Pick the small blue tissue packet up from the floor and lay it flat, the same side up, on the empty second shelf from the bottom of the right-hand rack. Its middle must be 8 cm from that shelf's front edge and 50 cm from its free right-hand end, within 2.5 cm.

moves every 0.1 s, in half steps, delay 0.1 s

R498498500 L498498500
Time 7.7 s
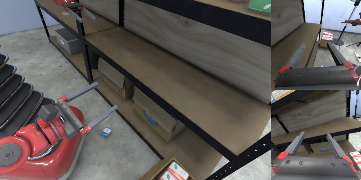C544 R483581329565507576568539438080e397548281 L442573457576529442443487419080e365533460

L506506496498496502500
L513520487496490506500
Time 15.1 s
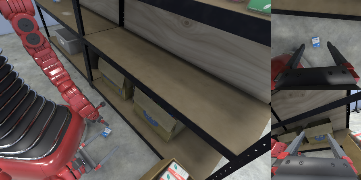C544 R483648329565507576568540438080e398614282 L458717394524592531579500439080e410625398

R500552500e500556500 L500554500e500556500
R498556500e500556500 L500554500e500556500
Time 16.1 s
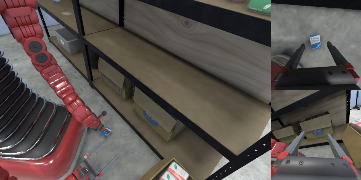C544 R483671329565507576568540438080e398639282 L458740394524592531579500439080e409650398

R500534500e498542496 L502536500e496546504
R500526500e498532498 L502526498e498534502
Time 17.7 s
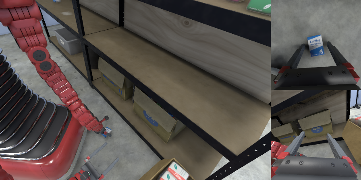C544 R483678329565507576568540438080e397645281 L460756398526592529574500433080e412659398

L500498502500500500463
hold
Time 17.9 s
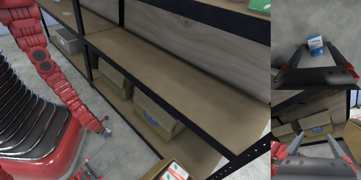C544 R483678329565507576568540438080e397645281 L460756398526592529574500433080e412659399

hold
hold
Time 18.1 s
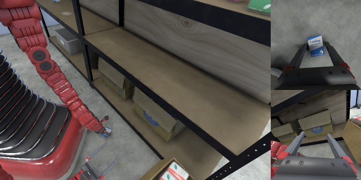C544 R483678329565507576568540438080e397645281 L460756398526592529574500433054e412659399

hold
hold
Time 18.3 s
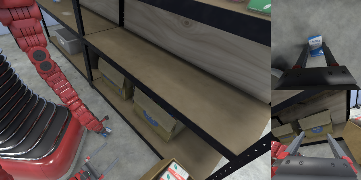C544 R483678329565507576568540438080e397645281 L460756398526592529574500433043e412659399

L500496500
L498472498
L496444494
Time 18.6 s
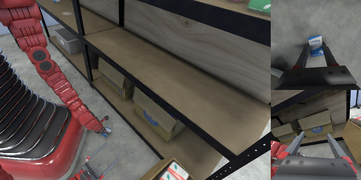C544 R483678329565507576568540438080e397645281 L460756398526592529574500433043e412658399

L493410490
L487388489
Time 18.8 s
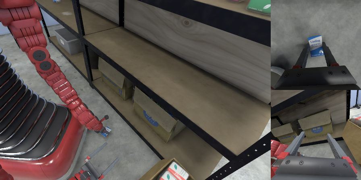C544 R483678329565507576568540438080e397645281 L460752398526592529574500433043e411658401

L487382487
L485390489
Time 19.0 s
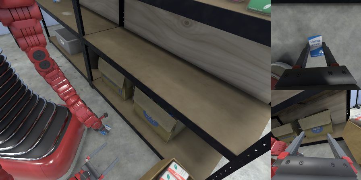C544 R483678329565507576568540438080e397645281 L459742397526592529574500433043e407655406

L489422491
hold
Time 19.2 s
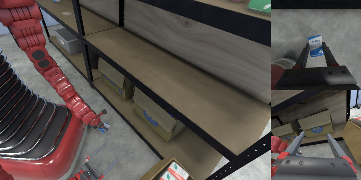C544 R483678329565507576568540438080e397645281 L458733396526592528574500433043e405652408

L500482496
hold
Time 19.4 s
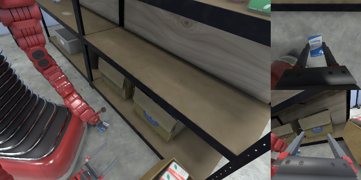C544 R483678329565507576568540438080e397645281 L457730395526592528574500433043e405652408

L500496500
hold
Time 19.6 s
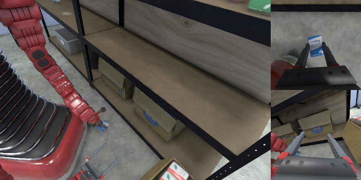C544 R483678329565507576568540438080e397645281 L458729395526592529574500433043e405652408

L506488500500504500500
L518470497498512498500
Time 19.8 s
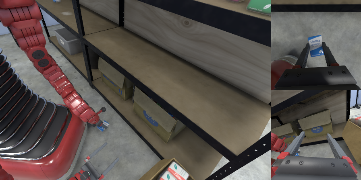C544 R483678329565507576568540438080e397645281 L458729395526592529574500433043e405652408

L534444494498522498500
L549414486498534498500
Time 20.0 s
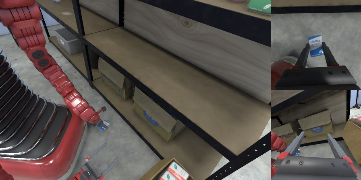C544 R483678329565507576568540438080e397645281 L459727395527592528572500430043e406651409

L561394480498542500500
L565382477500546500500
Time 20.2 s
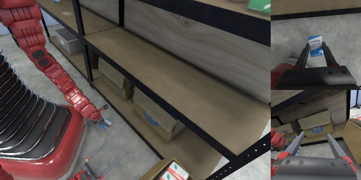C544 R483678329565507576568540438080e397645281 L465718394531592523562499422043e409647412

L564376475500548500500
L564374471502548500500e551446514
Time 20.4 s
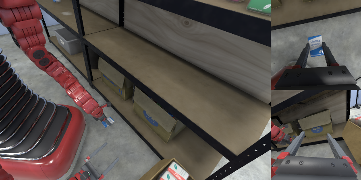C544 R483678329565507576568540438080e397645281 L470708391533592519552499414043e413643415

L562372471502548500500e553446508
L560370470502548500500
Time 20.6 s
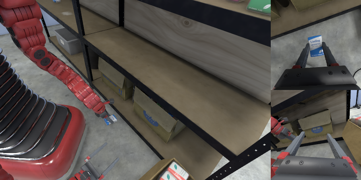C544 R483678329565507576568540438080e397645281 L473700390535592516543499410043e415640415

L558370472502546500500e571432513
L556368470502544500500e584416524
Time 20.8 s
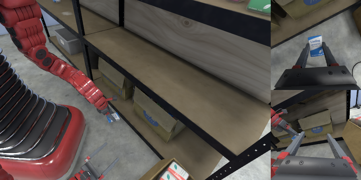C544 R483678329565507576568540438080e397645281 L479687387537592510528499404043e422633416

L554366472502544498500e595398533
L548366476502542500500e595388537
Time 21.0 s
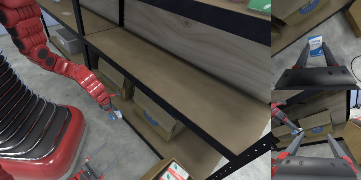C544 R483678329565507576568540438080e397645281 L483679385538592507519499402043e426630417

L547364479502540500500e591378537
L545364481500538500500e589370536
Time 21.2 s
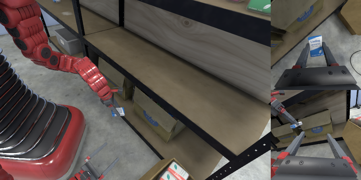C544 R483678329565507576568540438080e397645281 L487669382539592502507500400043e434621420

L541364483500536498500e575366537
L539362487500534498500e566382527
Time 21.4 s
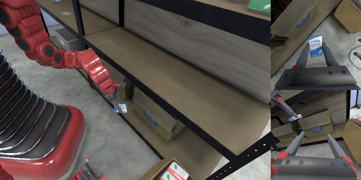C544 R483678329565507576568540438080e397645281 L492655380539592498494500400043e444606424

L539362489498532496500e556394524
L541362491496530494500e548400523
